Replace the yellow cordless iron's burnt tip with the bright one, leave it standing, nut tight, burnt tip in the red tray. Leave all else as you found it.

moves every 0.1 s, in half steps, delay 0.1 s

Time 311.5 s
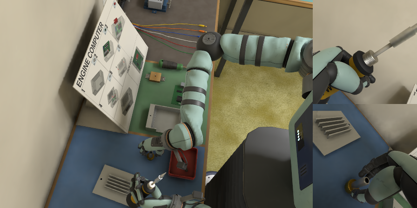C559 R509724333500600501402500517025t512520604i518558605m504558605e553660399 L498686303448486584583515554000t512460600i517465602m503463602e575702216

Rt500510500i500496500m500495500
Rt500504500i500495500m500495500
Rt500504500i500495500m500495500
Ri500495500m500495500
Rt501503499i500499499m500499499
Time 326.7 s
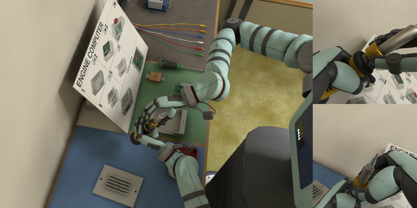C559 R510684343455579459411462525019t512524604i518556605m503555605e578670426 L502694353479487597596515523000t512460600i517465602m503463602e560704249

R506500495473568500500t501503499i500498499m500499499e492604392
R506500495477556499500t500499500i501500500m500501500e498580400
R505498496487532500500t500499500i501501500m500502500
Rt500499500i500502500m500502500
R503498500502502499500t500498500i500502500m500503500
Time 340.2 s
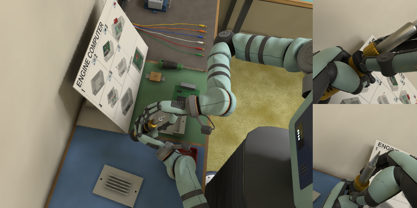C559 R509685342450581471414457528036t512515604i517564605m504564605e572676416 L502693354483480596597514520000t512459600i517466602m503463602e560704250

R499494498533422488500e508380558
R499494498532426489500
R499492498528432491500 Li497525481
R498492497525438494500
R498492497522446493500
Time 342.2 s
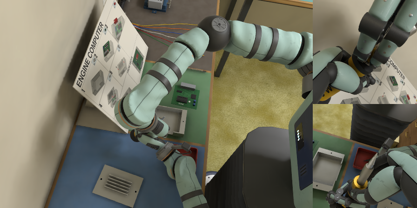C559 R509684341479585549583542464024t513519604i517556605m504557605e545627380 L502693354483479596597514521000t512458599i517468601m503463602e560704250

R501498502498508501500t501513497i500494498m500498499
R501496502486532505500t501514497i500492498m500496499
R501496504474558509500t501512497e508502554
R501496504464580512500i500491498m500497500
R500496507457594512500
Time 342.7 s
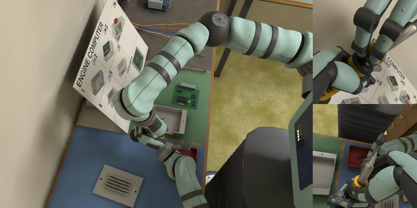C559 R509684341489589543568539437020t512523604i518555605m504555604e546627384 L502693354483479596597514521000t512458599i517468601m503463602e560704250

R502496509454600512500
R502498509454600512500t503512497m500498499e552516614
R503498508452602513500
R505498506455598513500
R504498505460592513500
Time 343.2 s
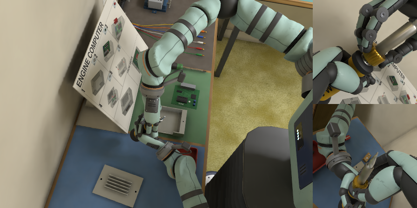C559 R509685342501600505481505402020t512523604i518555605m503555604e558631414 L502693354483479596597515521000t512458599i517468601m503463602e560704250

R505500504464576509500
R506500501470558507500
R506500498478546507500
R508500497479540505500
R509500498479542505500
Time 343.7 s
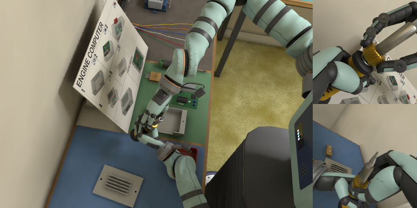C559 R509684343488597480429477433019t512523604i519555605m503555604e570629426 L502693354483479596597515520000t512458599i517468601m503463602e560704250

R507500500479550505500t504512497i499491497
R507500500476558508500
R506500498472564509500
R506500498468570511500
R505500496467576512500
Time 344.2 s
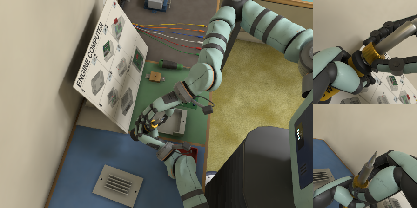C559 R509685343468589469409462485020t513523604i518556605m503556604e573648429 L502693354483479596597515521000t512457599i517468601m503463602e560704250

R506500495466578511500
R506500495466576511500e485620416
R506500495470570510500t502506499i499495499m500499500e496620401
R506498495474562509500t499500500i501500500m500501500e517630385
R506500495482546506500t500499500i500501500e526604401
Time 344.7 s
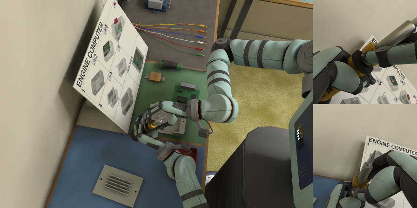C559 R509685342439575475428461557020t513523604i518556605m503555605e571680412 L502693354483479596597514520000t512457599i517468601m503463602e560704250

R504500499494522502500t500499500i500502500m500502500e516548448
Rt501498500i500502500m500502500
Rt501497500i500503500m500503500
Rt500494500i500506500m500506500
hold
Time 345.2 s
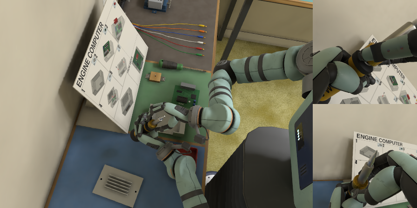C559 R510685343435573480438464569027t513520604i519559606m503559605e574693398 L502693354483480596597514520000t512457599i517468601m503463602e560704250

hold
R500496500509478496500i499501500
R498496501518456491500
R497496502527440490500m500501501e486394605
R497496502532428489500
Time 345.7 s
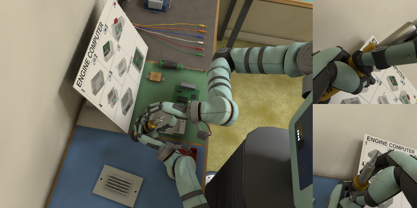C559 R509685342443578474423460550035t513515604i518564606m503563605e573687407 L502693354483479596597514520000t512457599i517468601m503463602e560704250

R500494503532422489500t500499500
R500492500532422489500
R499492498532426489500e505388546
R499494498530428490500e499394528
R499492498526436491500
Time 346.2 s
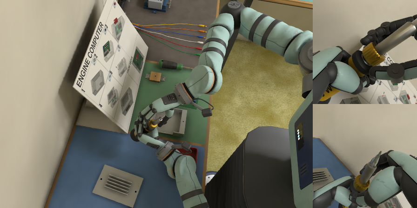C559 R509685343472592471410465476037t513515604i518564606m503564606e573655428 L502693354483480596597514520000t512457599i517468601m503463602e560704250

R499492498522442493500
R500492497520448493500
R500492497520454493500
R498494497521454495500
R499496496522448493500
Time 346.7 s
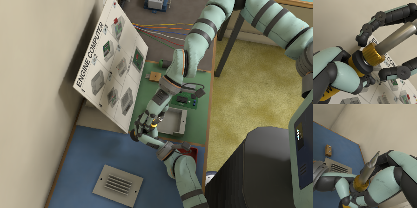C559 R509685343491598482433481428037t513515604i518564606m503564606e570634427 L502693354483479596597514520000t512457599i517468601m503463602e560704250

R501496494528434491500
R501496492534418489500t500502501i500498500m500498500
R502496489538406487500t500504500i500496499m500498499
R504496489542402486500t500502501i500499500m500498500
R504496489543402488500t500501500m500499500
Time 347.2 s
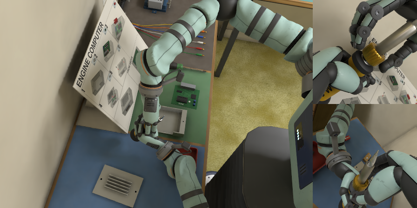C559 R508685343503599512499512401033t513517605i517561605m503563605e558632414 L502693354483480596597514521000t512457599i517468601m503463602e560704250

R506498491543402488500t500502500i500498500m500498500
R507498492543402488500t500506500i500494500m500495500
R508498494542406489500m500495500
R508500497534424492500t500505500i500495500m500495500
R507500500526444495500t500502500i500499500m500499500
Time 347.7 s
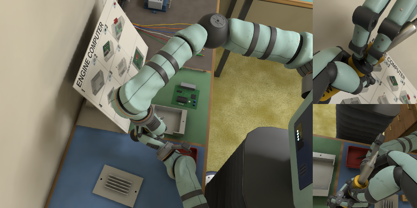C559 R509685342486588546577538449024t513521605i517557606m503558605e546629384 L502693354483479596597514521000t512457599i517468601m503463602e560704250

R506498501516470498500t500507498i500496499m500499499
R503498500504496499500t501512497i500493498m500498499
R501496502492522503500
R501496502480546507500t500512497i500491498m500496499
R501496504470570510500
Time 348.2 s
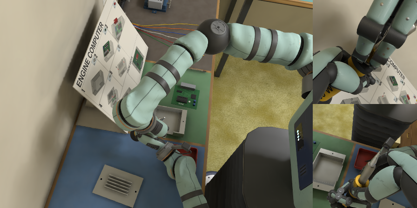C559 R509685342483586549581540456020t513524604i518556605m503557605e545629379 L502693354483479596597514520000t512457599i517468601m503463602e560704250

R499496506461588511500m500496499e521508592
R500496507457596512500t502513496i499491497
R500496507457600512500i499492497
R500496507457600512500t502511497i499493498
R503496508456600515500
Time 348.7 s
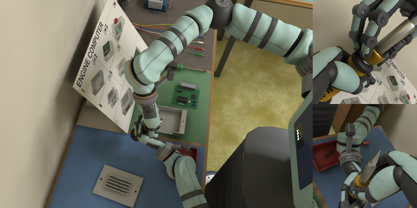C559 R509685342503598518510518402019t512524604i518555605m503556605e552632404 L502693354483479596597514520000t512457599i517468601m503463602e560704250

R505496506458594514500t502513497i499491498e563500585
R504498505461586511500t502513496i499491497e552490561
R504498502469570508500
R506498501476554508500t501512497
R504498499480546507500
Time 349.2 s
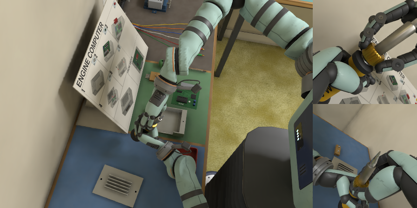C559 R509685343493598484436483425019t513524604i518555605m503556605e568631425 L502693354483480596597514520000t512457599i517468601m503463602e559705250

R504500499481542504500
R504500499479546505500t502513496
R506498501478554507500
R506500501474562509500
R504500499473566510500m501496499
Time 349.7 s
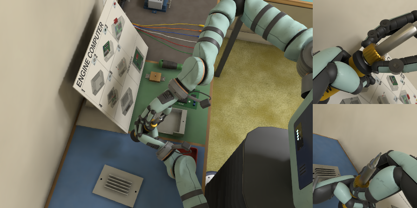C559 R509685343476593471412467466019t512524604i518555605m503556605e572642430 L502693354483480596597514520000t512457599i517468600m503463602e560705250

R505500496470572510500
R505500496467576509500
R505500496468578511500
R506500495470576510500t502510498i500493498m500497499
R505498494473566510500t500503500i500498500m500499500e510626393
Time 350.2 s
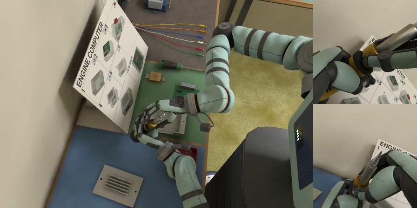C559 R509685343447580472418460541019t513524604i518555605m504556605e570670419 L502693354483480596597514520000t512457599i517468600m503463602e560705250

R505498494479554508500t500499500i500501500m500501500e528616390
R506500498490532503500t500499500i500502500m500502500e524572425
Rt501499500i500502500m500502500
Rt501498500i500502500m500503500
Rt500494500i500505500m500506500
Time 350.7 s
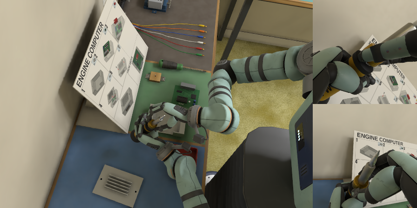C559 R509685343436574480437465569024t512521605i518558605m504558605e574693398 L502693354483480596597514520000t512457599i517468600m503463602e560704250

Rt500493500i500506500
Rt500495500m500504500
hold
R503496498500498500500
R500496500506480498500
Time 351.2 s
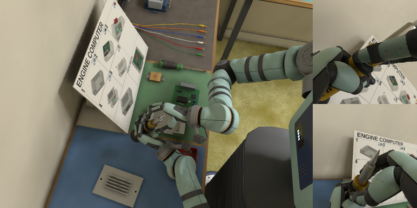C559 R509685342436574480437464569036t512515605i518564605m503564605e574693398 L502693354483479596597514520000t512457599i517468600m503463602e560704250

R500496503515458494500
R498496504524440492500e487396607
R500496503528428491500
R500494503532422489500
R500492500533422491500e511380569
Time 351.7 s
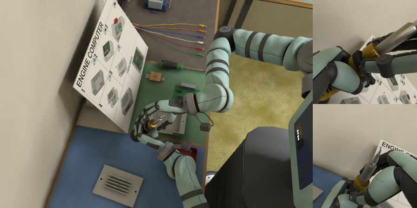C559 R509686343454583469411460523036t512515605i518564605m503564605e572673419 L502693354483480596597514520000t512457599i517468600m503463602e560704250

R499492498531424492500e507388547
R499494498528428491500
R499494498526436491500
R498492497522442493500
R498492497520448493500
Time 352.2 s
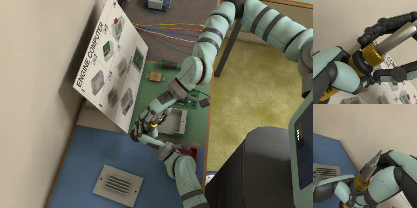C559 R509686343482595473417471453036t512515605i518564605m503564605e573645430 L502693354483480596597514520000t512457599i517468600m503463602e560704250

R499492498518456494500
R500494497519456496500
R499496496521450495500
R498496494528436491500
R501496492536420491500t500502500i500498500m500498500
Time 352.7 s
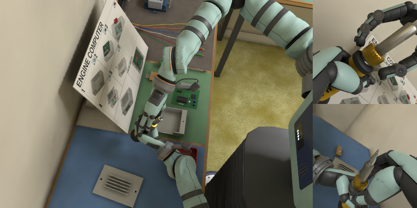C559 R508685343497599488447488416036t512515605i518564605m503564605e568631425 L502693354483480596597514520000t512457599i517468600m503463602e560704250

R504496489537408490500
R504496489540400487500
R504496489543400488500
R506498491543400491500t500502500i500497500m500498500
R507498492543402491500t500505500i500495500m500495500
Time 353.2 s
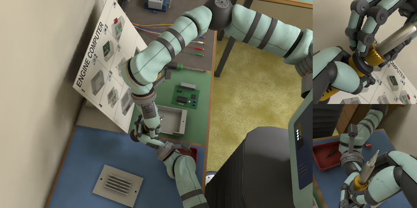C559 R508685342501597526535524409032t513517605i518562605m504562605e552632403 L502693354483479596597514521000t512457599i517468600m503463602e560704250

R508498494543406491500t500505500i500495500
R508498497536420491500t500505500i500495500m500495500
R506498498528440494500t500502500i500498500m500499500 Li497521483m501509494
R504498499516468498500t500506499i500496499m500499500
Rt501511497i499493498m500498499
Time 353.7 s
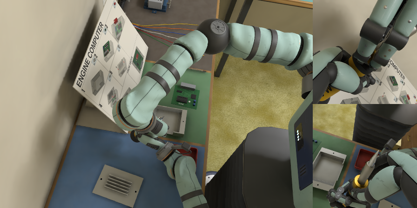C559 R509685342480585548586539466023t513521605i518557606m504557605e545629379 L502693354483479596597514521000t512457599i517468600m504463602e560704250

R502498503494516502500t501513496i499492497m500497498
R502498503484540505500
R501496504473562507500t501511497i500491498m500497499e508502554
R499496506467580509500t501509498i500493499m500498500
R499496506463590510500t502510498m500497500
